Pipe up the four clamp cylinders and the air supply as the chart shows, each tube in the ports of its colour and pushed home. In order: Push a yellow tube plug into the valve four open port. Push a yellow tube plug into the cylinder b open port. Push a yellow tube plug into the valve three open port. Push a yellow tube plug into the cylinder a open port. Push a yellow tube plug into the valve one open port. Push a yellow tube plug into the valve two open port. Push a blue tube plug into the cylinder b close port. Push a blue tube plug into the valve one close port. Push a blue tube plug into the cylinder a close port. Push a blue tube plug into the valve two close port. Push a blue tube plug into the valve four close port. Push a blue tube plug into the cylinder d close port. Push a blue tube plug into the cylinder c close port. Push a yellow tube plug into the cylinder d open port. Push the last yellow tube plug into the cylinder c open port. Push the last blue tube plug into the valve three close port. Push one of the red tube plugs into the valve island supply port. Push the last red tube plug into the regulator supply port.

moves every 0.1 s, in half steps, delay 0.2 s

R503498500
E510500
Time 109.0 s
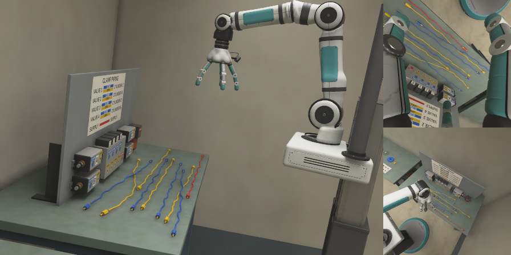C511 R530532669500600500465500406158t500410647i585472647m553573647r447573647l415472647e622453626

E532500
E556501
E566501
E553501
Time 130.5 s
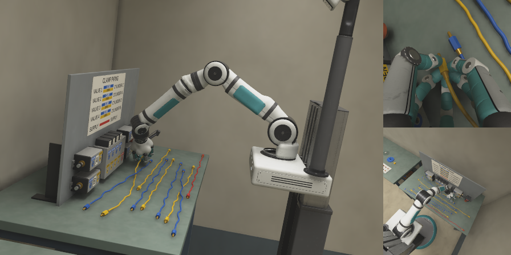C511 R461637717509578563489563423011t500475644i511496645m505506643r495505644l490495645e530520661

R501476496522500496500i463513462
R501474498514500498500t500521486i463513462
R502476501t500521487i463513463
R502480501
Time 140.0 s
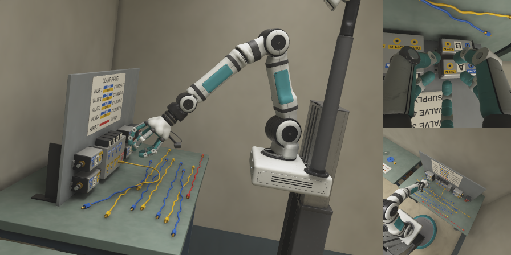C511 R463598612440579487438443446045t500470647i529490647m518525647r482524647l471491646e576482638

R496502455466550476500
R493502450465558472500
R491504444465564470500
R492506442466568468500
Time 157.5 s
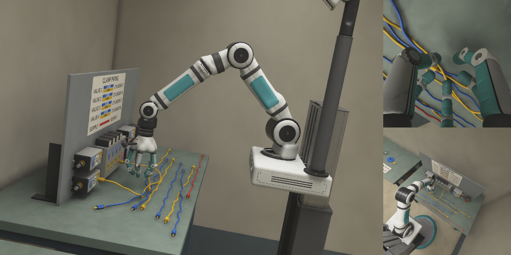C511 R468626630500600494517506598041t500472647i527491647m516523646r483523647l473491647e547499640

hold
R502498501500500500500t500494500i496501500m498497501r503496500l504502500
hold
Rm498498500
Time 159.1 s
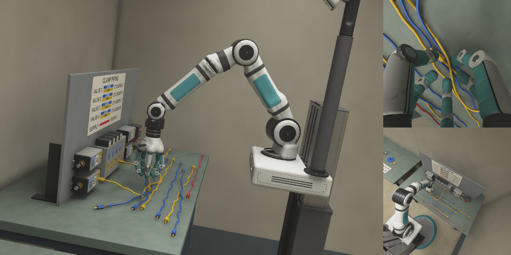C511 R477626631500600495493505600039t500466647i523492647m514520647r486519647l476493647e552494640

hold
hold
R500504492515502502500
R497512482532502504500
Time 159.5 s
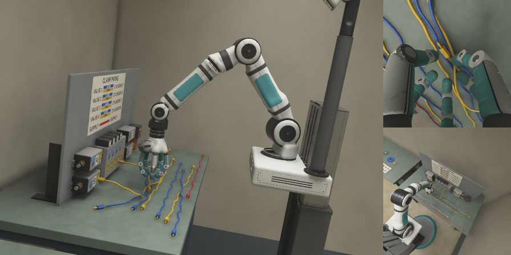C511 R479626631501600496490504599039t500466647i523492647m514520647r486519647l476493647e553494640

R497514474538502504500
R496514476538502504500
R496514478536502505500
R497514480535502505500
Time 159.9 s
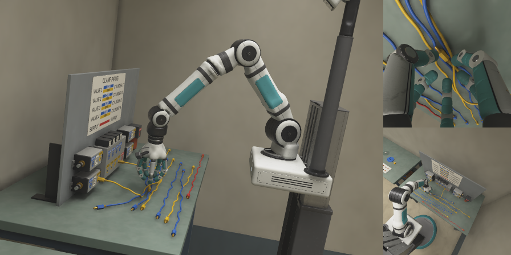C511 R477629627499598521491479597039t500466647i523492647m514520647r486519647l476493647e550497631

R498516484530502502500
R499516488521500501500
R501518496511500501500
R502516499
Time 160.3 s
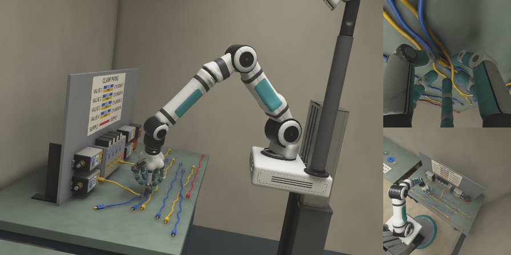C511 R476633623497591542492458590039t500466647i523492647m514520647r486519647l476493647e546503623

R502514501
R504510501
R515504500t500499500
R525504501
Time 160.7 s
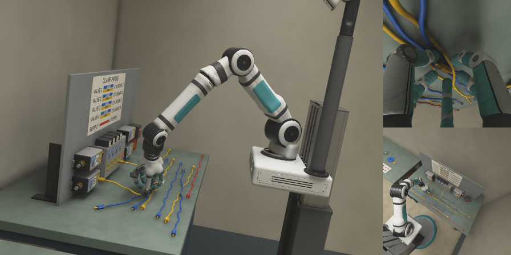C511 R476636623497591542493458590038t500467646i523492647m514520647r486519647l476493647e544505622

R531502500
R532502497
R534502497
R535500499
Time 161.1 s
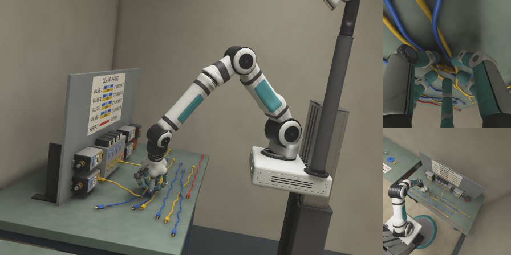C511 R482636622496591542493458590037t500469645i523492647m514520647r486519647l476493647e546503621

R535500499
R531500498
R518492499
R507482502
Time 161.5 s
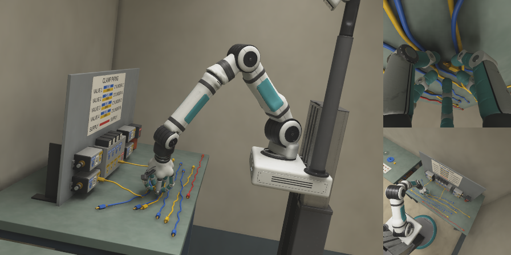C511 R488636621496591542493458590037t500469645i523492647m514520647r486519647l476493647e549500621

R495474505492500500500
R489474511483500498500
R486476518474500497500
R485480523468500496500
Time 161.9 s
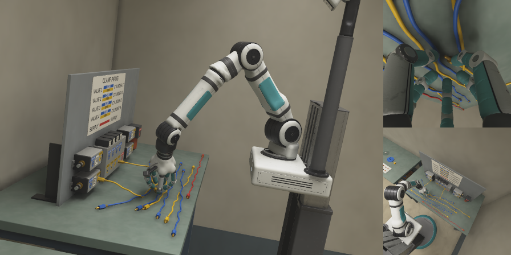C511 R487632622497593537493463593040t500465647i523492647m514520647r486519647l476493647e552497624

R484480523464500497500
R482480524462500498500
R482482524462500498500
R484482523464500497500
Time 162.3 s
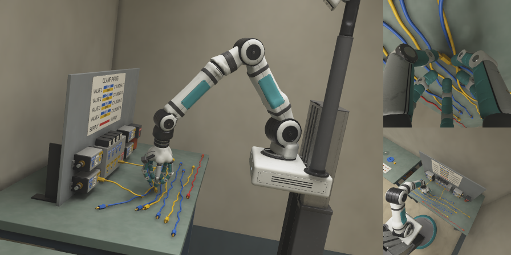C511 R483628626499599512492488599040t500465647i523492647m514520647r486519647l476493647e554494634

R490488515477500498500
hold
hold
hold
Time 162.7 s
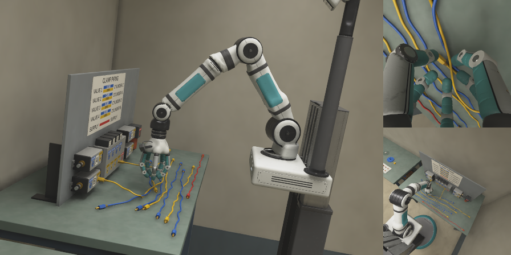C511 R480626628501600495492505600040t500465647i523492647m514520647r486519647l476493647e554493639

Ri496501500m498496500r502497500l504501500
hold
hold
hold
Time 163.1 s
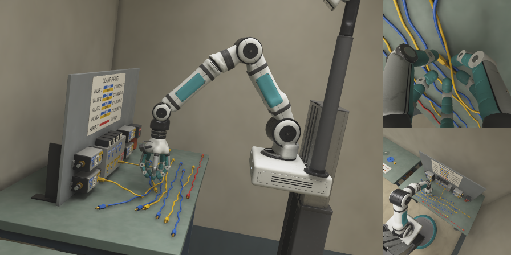C511 R480626628501600495492505600037t500465647i521493647m513518647r487518647l479493647e554493639

hold
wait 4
R510508491494496500500
R518518481487492499500
R521524478485492500500
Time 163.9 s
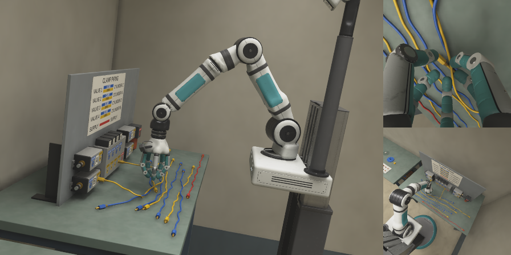C511 R481627627501600493491507599034t500465647i519493647m512516647r488517647l480494647e554493639

R521524478485492500500
R520524476485490498500
R517522479485490498500
R513522486489494499500
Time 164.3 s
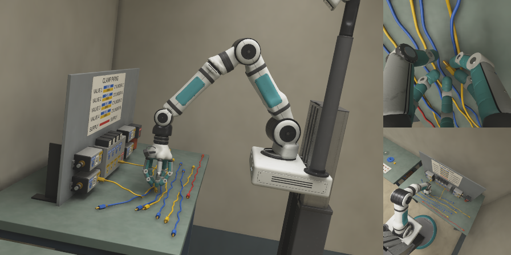C511 R485632622503599483484517597034t500465647i519493647m512516647r488517647l480494647e551495639

R507518496494498500500
R504516499
R502514501
R502510501
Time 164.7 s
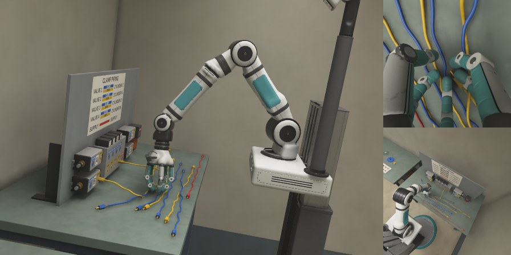C511 R487637620504597478482522596034t500465647i519493647m512516647r488517647l480494647e549497639

R502508501
hold
Rr500501500
hold
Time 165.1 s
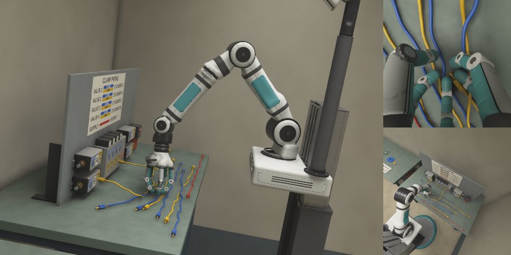C511 R487639620504597478482522596034t500465647i519493647m512516647r488515646l480494647e548498639

hold
Rm495493500r506493500
hold
Rm495493500
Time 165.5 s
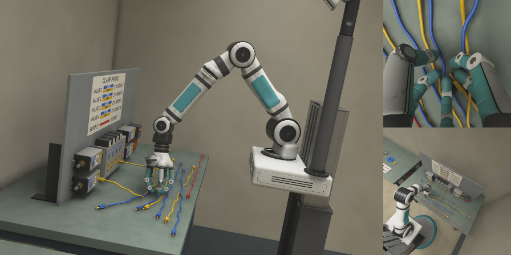C511 R487639620504598478482522596032t500465647i519493647m511515647r489514646l480494647e548498639

Rm494493499r506494499
Rm493494499r507494499
Rm492495499r508495499
Rm490494496r510497498
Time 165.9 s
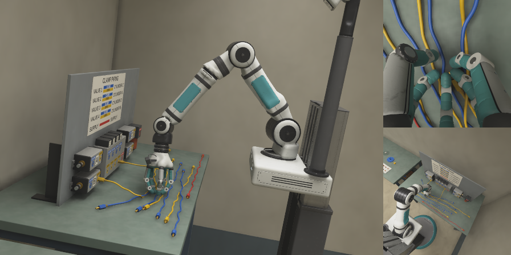C511 R487639620504597478482522596021t500465647i519493647m508508648r493506646l480494647e547498639

Rm487494494r511499498
Rm487496494r512502497
Rm489502496r512506497
hold
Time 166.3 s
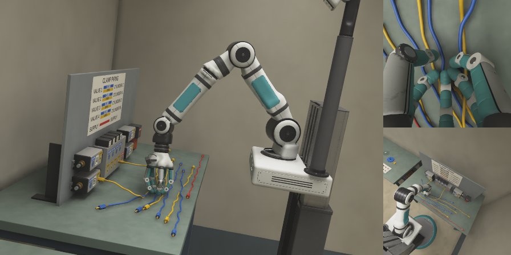C511 R487639620504597478482522596017t500465647i519493647m506505648r494504648l480494647e548498639

hold
Rm505507501r495507501
hold
Rm506506501r494506501
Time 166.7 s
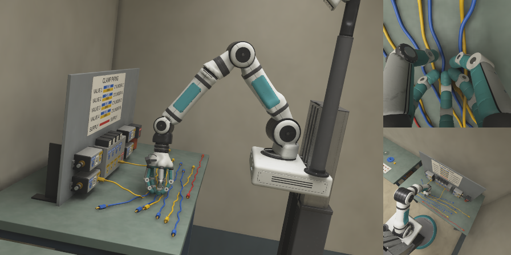C511 R487639619504597478482522596020t500465647i519493647m507507647r493506647l480494647e548498639

Rm506507501r494507501
Rm505507500r495507501
Rm505508500r495508502
Rm505509502r498504503
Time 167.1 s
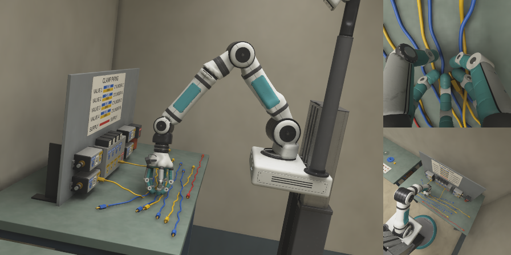C511 R487639619504597478482522596029t500465647i519493647m512513647r489510646l480494647e547498639

Rm503507504r499503503
Rm498500502
Rm493494500
hold
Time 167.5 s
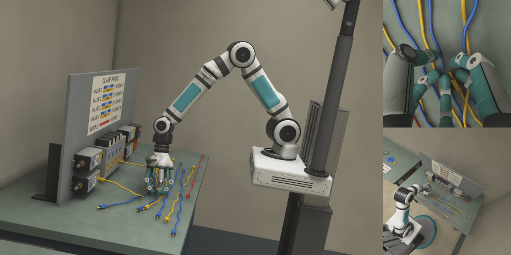C511 R486639620504597478482522596032t500465647i519493647m513516648r489511647l480494647e548498639

Rm493494500
Rm498498500
R501502502m502501501r499505503
R499502502m506504500r498508504
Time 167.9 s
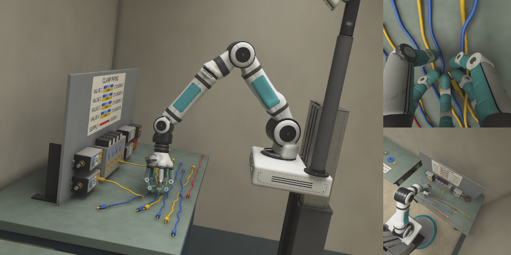C511 R487639620504597478482522596026t500465647i519493647m508511649r489510647l480494647e548498639

R499502504m508505500r498511505
R499504504m508505500
Rm502503501r499510504
R499502502m499503501r500506502
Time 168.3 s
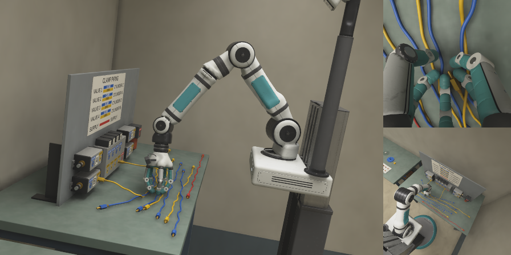C511 R486639620504597478482522596031t500465647i519493647m515514648r488509647l480494647e547498640

Rm496502502
Rm493501502r500504501
R502502501m490499500r504503499
Rm489498498r507502498
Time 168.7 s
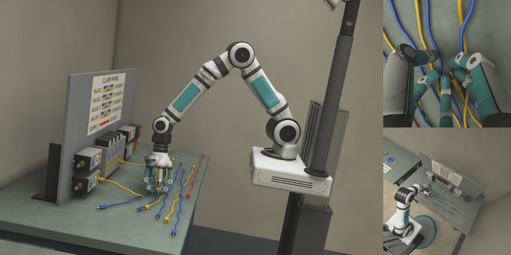C511 R486639620504597478482522596030t500465647i519493647m512513648r488512648l480494647e547498640

Rm489499496r510500496
Rm492501496r512499495
Rm496504498r513499495
Rm498506499r514499496
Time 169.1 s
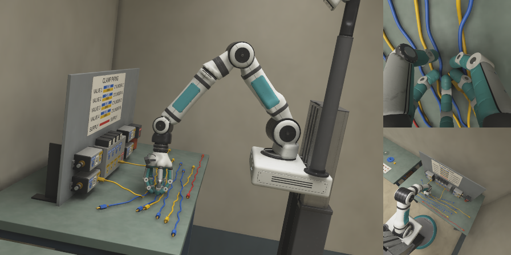C511 R486639620504597478482522596026t500465647i519493647m507511647r491512646l480494647e547498640

Rm498505498r514499496
R501500502r512498498
Rm493501498r508499499
Rm490497498r503499501
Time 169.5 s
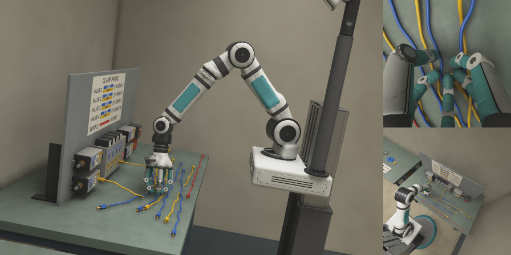C511 R486639620504597478482522596027t500465647i519493647m512515646r496511645l480494647e547498640

hold
hold
hold
R501500496500502500500
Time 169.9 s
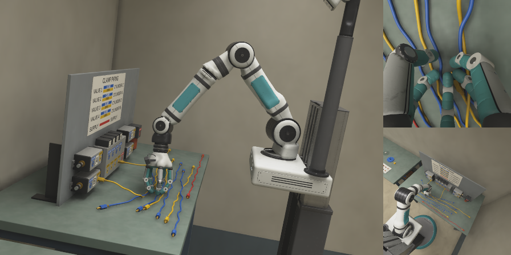C511 R486639620504597478482522596025t500465647i519493647m510513647r495509647l480494647e547498640

R501502489500508500500
R498502484500516500500
R497500480500522500500
R494500477498526501500m502498500r495504500
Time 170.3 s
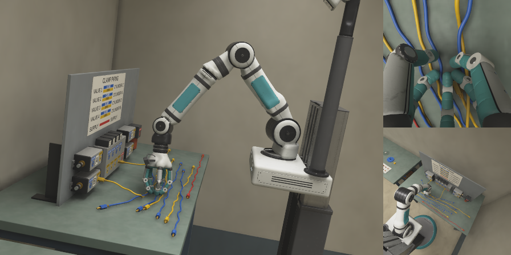C511 R485639618502598478490522597023t500465647i519493647m506513646r496508646l480494647e547498639

R491498475498528501500
R493498473500524500500r496503500
R494498477500516500500
Rm500500501
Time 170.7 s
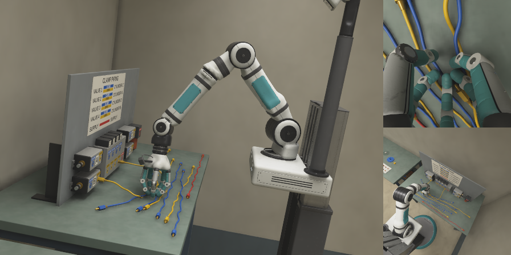C511 R483639612498598478508522597026t500465647i519494647m508511646r492511646l480494647e547498636

hold
hold
R496498486500508500500m500501500
R490496470500516500500m501502500
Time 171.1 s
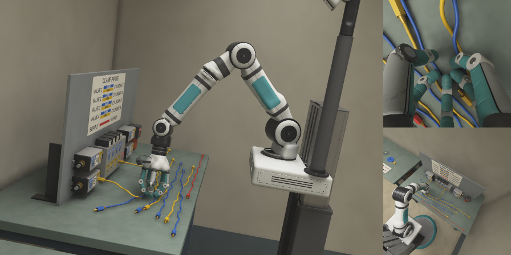C511 R483639611498598478509522597026t500465647i519494647m508511647r492511646l480494647e547499635

R489496466498518501500m501502500
R492498469499518502500m500501500
R492498471501516502500
R492498469500514500500m500499500
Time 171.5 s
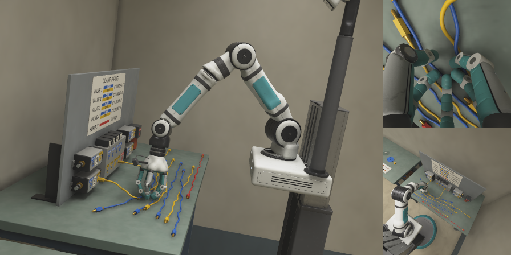C511 R480639604495597478521523595027t500465647i519494646m509512647r491511646l480494647e547499632

R493500473500512500500
R495500481500508500500
R499498490498504501500
hold
